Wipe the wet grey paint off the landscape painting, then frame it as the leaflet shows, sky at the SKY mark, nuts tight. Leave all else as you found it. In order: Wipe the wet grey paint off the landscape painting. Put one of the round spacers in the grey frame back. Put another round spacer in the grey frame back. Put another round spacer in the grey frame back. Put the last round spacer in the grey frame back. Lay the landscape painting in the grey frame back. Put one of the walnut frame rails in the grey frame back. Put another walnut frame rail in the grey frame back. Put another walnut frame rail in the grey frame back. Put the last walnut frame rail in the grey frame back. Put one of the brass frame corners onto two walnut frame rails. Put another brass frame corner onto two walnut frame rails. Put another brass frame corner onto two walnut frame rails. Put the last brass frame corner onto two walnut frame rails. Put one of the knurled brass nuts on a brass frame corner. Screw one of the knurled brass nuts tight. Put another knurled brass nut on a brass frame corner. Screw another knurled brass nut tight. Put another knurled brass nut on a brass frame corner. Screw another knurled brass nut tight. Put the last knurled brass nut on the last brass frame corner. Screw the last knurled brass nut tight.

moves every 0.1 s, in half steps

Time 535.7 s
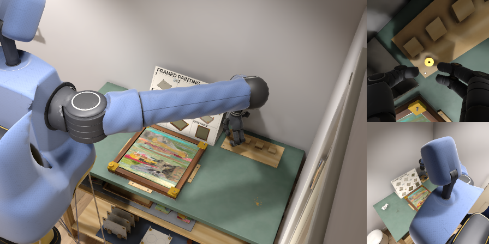C544 R586878609500600500541500409037t500470659i515529660m485529660e574727522

R508530503
R508528503
R504524501
R500520500
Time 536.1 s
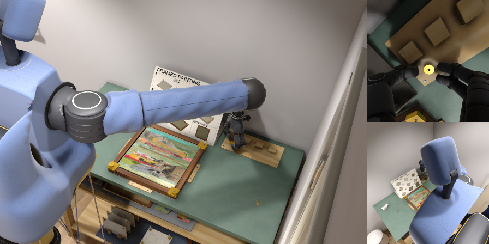C544 R588886610500600500541500409037t500470659i515529660m485529660e573732525

R498516499
R498512499
R500508500
hold
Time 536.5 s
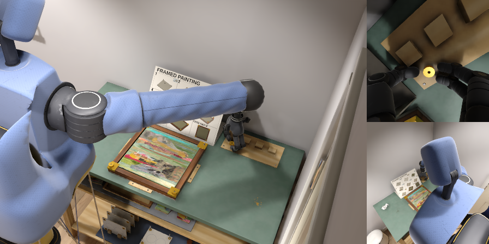C544 R588889610500600500542500409036t500470658i515529660m485529660e572734526

R500500500
Rt500503500i500496500m500496500
Rt500510500i500488500m500488500
Rt500511500m500488500
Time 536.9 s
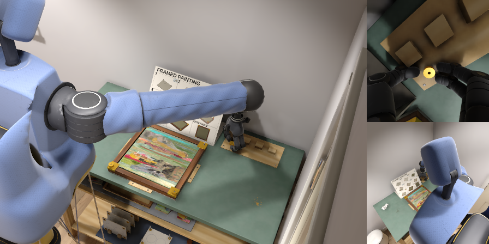C544 R588889610500600500542500409030t500473659i515525660m485525660e572734526

Rt500510500i500488500m500488500
Rt500508500i500495500m500495500
Rt500496499i500500499m500500499
Rt500497498i500499498m500499498
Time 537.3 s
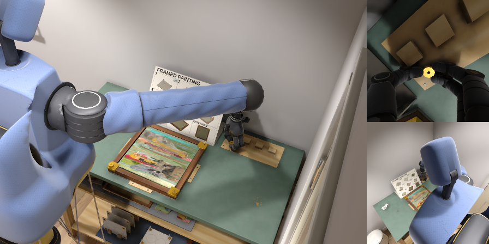C544 R588889611500600500542500409016t500479660i515518661m485517661e572734526

Rt500498498i500498498
Ri500499499
Rt500504499i500497500m500497500
hold
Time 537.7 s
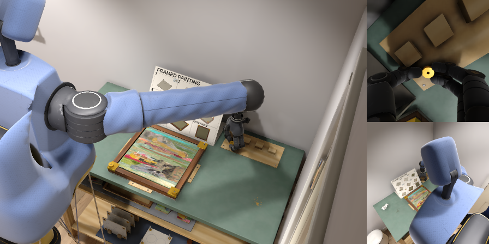C544 R588889610500600500542500409017t500477658i515517659m485516659e572734526

hold
Ri500497499m500497499
R498494499i500496499
R499480497
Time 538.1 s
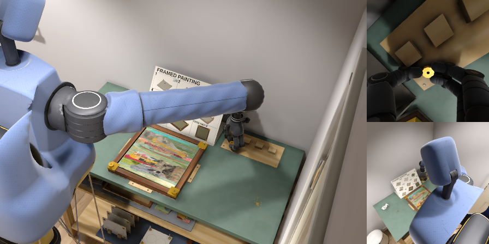C544 R588889610500600500542500409015t500478658i515516660m485515660e572734526

R498462495
R495450490500498500500
R493446478500496500500t500503500i500497499m500498500e513490464
R488438457500494500500
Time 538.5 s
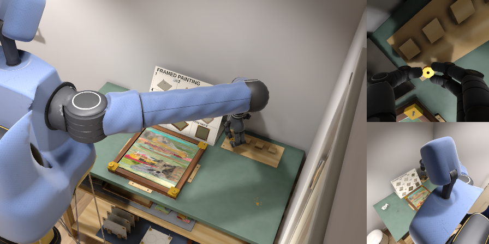C544 R588879607500600500543500410015t500478658i515516660m485515660e575730520

R485432440500490500500
R480438436500482500500t500503499
R477456441499478502500t500504498m500497498
R476476455499476502500
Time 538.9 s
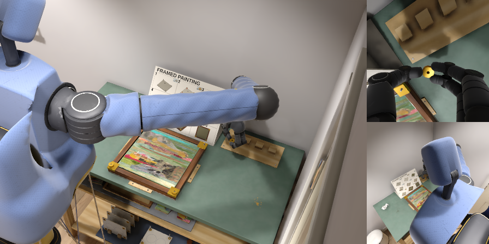C544 R584869595500600501555501416015t500478659i515516660m485515660e579723504

R477490469497476501500
R470496470498466499500t500503498m500498499
R460496464500454500500t500502499e506512466
R453496460500444500500e505516462
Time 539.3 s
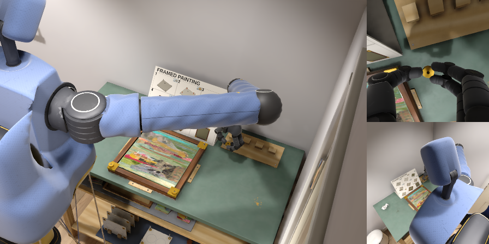C544 R578868588500600501576500434015t500478658i515516660m485515660e580722497

R452498462499440502500t500503499e504506478
R452496474499444502500
R455498482500452500500i500496498
R462496488500460500500
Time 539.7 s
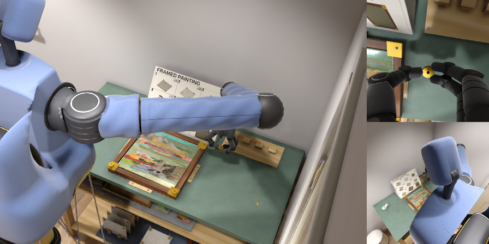C544 R569868582500600501595500468015t500478658i515516660m485515660e581721493

R467496492499468502500
R472496496500476500500
R473496497500482500500
R465498502500480500500t500502499
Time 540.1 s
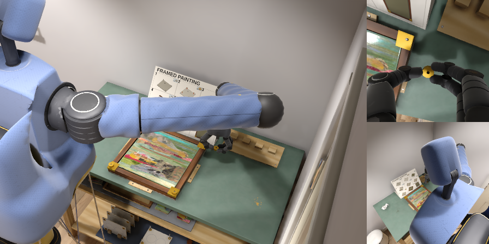C544 R563868582500600501599500485015t500478658i515516660m485515660e581721493

R456498510500476500500i500497498
R451498519500480500500
R454498522500486500500i500497499e497498539
R461502520500490500500
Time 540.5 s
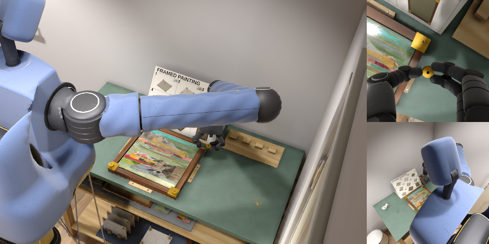C544 R554869586500600501600500498015t500478658i515515660m485515660e580721499

R471504517500494500500
R482512508500496500500
R490514503
R496510499
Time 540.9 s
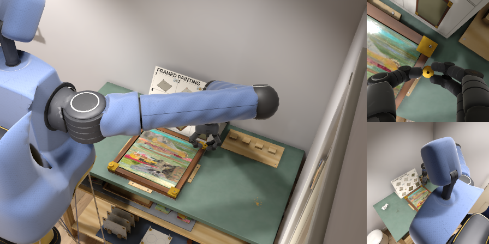C544 R551872587500600500600500501015t500478658i515516660m485515660e579722504

hold
hold
hold
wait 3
R498502516
